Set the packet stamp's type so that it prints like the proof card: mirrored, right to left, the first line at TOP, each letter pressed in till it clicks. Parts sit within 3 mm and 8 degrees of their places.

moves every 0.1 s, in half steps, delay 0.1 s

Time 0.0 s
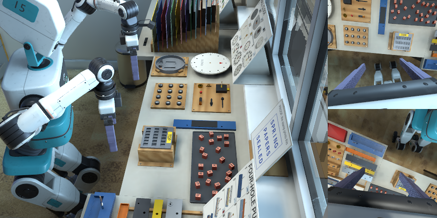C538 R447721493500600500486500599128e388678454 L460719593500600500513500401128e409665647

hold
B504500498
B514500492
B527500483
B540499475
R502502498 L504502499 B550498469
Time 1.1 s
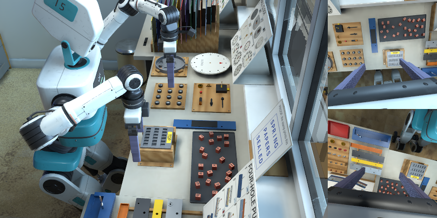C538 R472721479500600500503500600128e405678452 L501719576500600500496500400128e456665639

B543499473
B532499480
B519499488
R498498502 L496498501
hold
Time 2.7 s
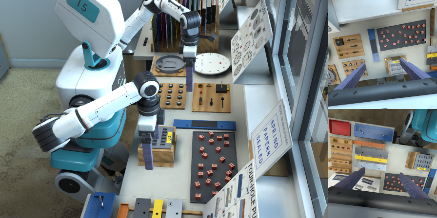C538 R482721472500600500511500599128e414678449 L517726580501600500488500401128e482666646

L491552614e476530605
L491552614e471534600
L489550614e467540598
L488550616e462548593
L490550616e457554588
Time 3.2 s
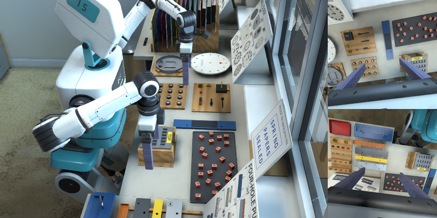C538 R482721472500600500511500599128e414678449 L515740611501600499488499401128e475675676

L489550612e452558581
L491546602e455556567
L492540588e460550551
L494526562
L497516536
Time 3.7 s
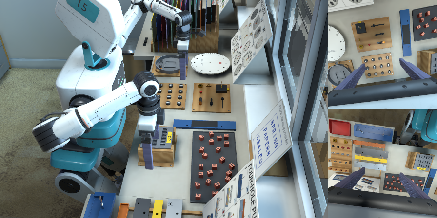C538 R482721472500600500511500599128e414678449 L512753640500600499488499401128e463690697

L499508516
L501502506
hold
hold
hold
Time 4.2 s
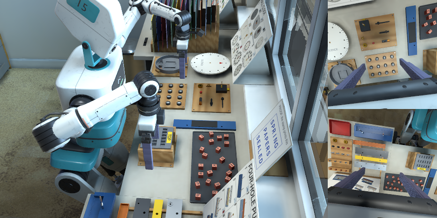C538 R482721472500600500511500599128e414678449 L512755645500600500488500401128e461693700

R500500500500502500500
R502502500502506498500
R502504500505510497500
R502508502507514495500
R504510503507520495500
R507512503509526494500
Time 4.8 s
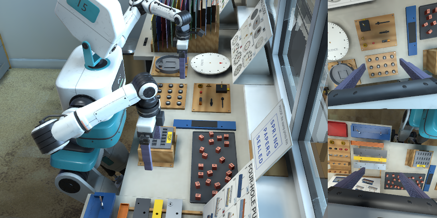C538 R482722472502600503518497598128e413680448 L512755645500600500488500401128e461693700

R509514506514532492500
R511514508518536493500e484522489
R512516512521540494500e484524489
R515518517523544494500e484530487
R517518519525548495500e485536485
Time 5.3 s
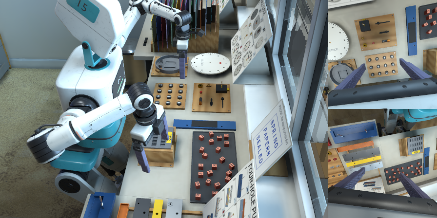C538 R485725474511598515547482586128e409685445 L512755645500600500488500401128e461693700

R520516522529550497500e487542483
R523514529535550498500e489546484
R524514535538552501500
R525510541542552506500
R528506548545552508500
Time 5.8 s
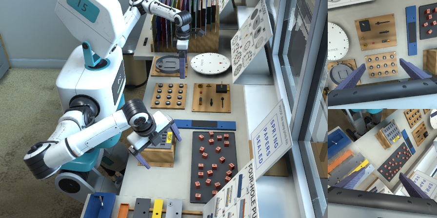C538 R490730481525590535579460546128e406697441 L512755645500600500488500401128e461693700

R529504554549552511500e502556488 L500500500
R530498558552550516500e508556489
R529492564553546520500e516556491
R528490570556542525500e526560491
R527486574558538529500e527566495
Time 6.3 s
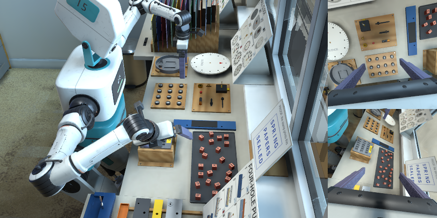C538 R498730497537573558592465485128e408712438 L512755645500600500488500401128e461693700

R524482576557532533500
R524484576554526539500
R526494580547520541500
R526512578535512543500e577554514
R526532568515502539500e593542524
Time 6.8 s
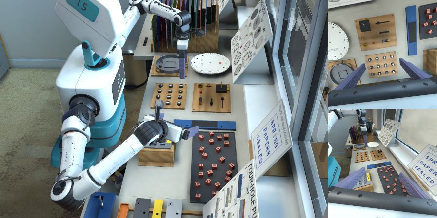C538 R505727518536550579587513452128e421730438 L512755645500600500488500401128e461693700

R526550556496492532500e600532531
R526566548479486525500e599514535
R526576537468484518500
R523576527461484515500
R521570518455486512500e585478546
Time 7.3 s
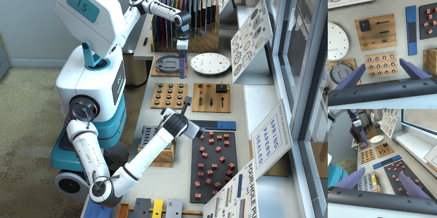C538 R512742533514563576583535456128e448737447 L512755645500600500488500401128e461693700

R521560508451488509500e580466550
R520548500450490507500e572462550
R520538493450492505500e564460551
R519528487453494501500e552458546
R517518483457496500500e544460545
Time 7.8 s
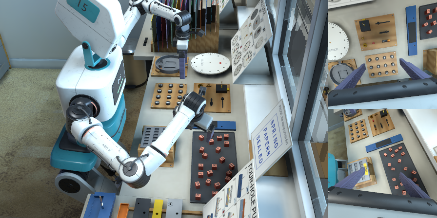C538 R518758534499593538585520452128e471726463 L512755645500600500488500401128e461693700

R518508481462496499500e537464542
R516502481466498498500e528464534
R514498482472500497500
R509496485478500498500
R506498491484500499500
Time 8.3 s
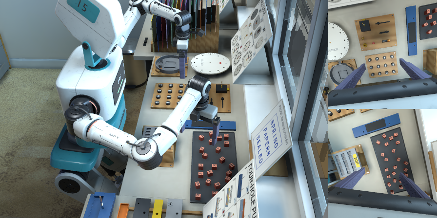C538 R522759530499600508586505450128e478719470 L512755645500600500488500401128e461693700

R505498495490500498500
hold
hold
R505514505500500500460e502494502
R510534514500502500460e503490505
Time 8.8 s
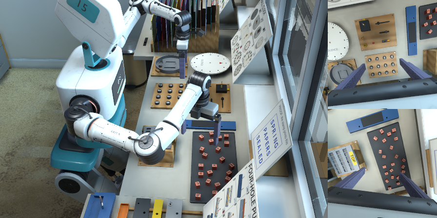C538 R523759528500600500586500450128e479717473 L512755645500600500488500401128e461693700

R516562525500502500460e504490509
R522588533e509512516
R526592535502500500460
R522580533502500498460
R514558523500500498460
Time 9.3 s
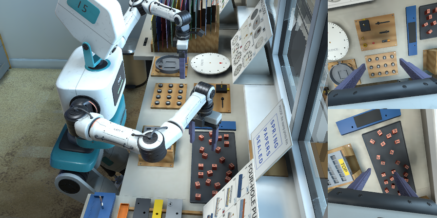C538 R528777535499600500586501449077e482719477 L512755645500600500488500401128e461694700

R510538514500500498471
R505528507
R502526502
R500516500
hold
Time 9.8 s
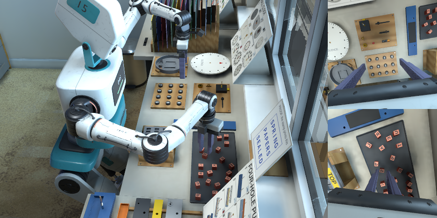C538 R531788538500600500586500449027e484724480 L512755645500600500488500401128e461694699

R500500500
hold
R500502500
R498510502
R497518504
R500522502
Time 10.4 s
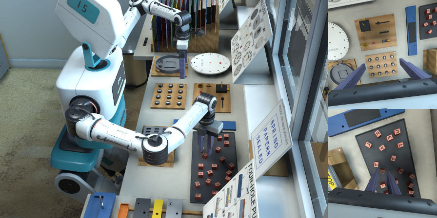C538 R530790539500600500586500449027e483725480 L512755645500600500488500401128e461694700

R500522500
R500516500
R500510500
hold
R500502500
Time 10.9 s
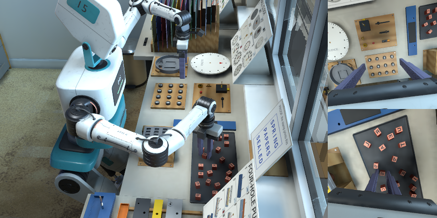C538 R530795539500600500586500449027e483727480 L512755645500600500488500401128e461694700

R500500500500500500472
hold
hold
hold
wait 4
R500488500
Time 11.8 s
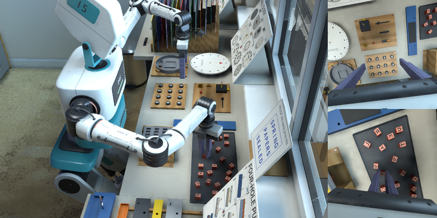C538 R530795539500600500586500449017e483728480 L512755645500600500488500401128e461694700

R500476500
R500462500
R498454500
R487454502500496500500
R471458501500490502500
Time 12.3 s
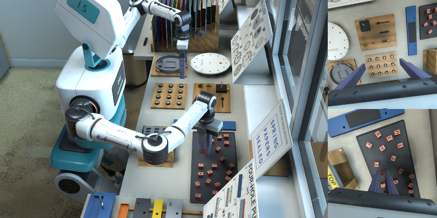C538 R530787539501600500586500449017e483724480 L512755645500600500488500401128e461694699

R447448502500484502500
R422438504500478502500
R410442503500476500500
R406456505500476502500
R404474504500476502500
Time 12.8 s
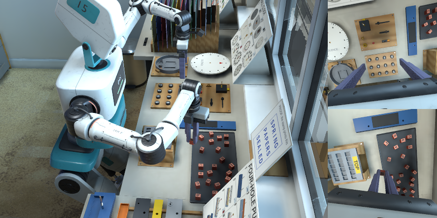C538 R514773540501600500593499463017e480718473 L512755645500600500488500401128e461694700

R406490505500476502500
R414498504499476504500
R426502504499478504500
R447506502500484502500
R467510502500490502500
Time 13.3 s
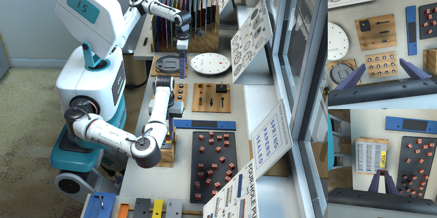C538 R490769541501600500599499485017e477717469 L512755645500600500488500401128e461694700

R486518501
R496524501
R500520500
R502514500
R500508502
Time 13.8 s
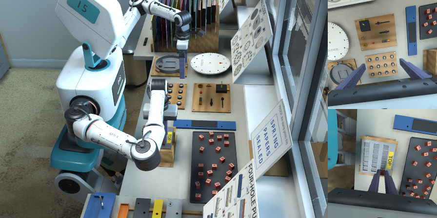C538 R486774541500600500599500489017e476719468 L512755645500600500488500401128e461694700

hold
R500500500
hold
hold
R500504498
R500510498
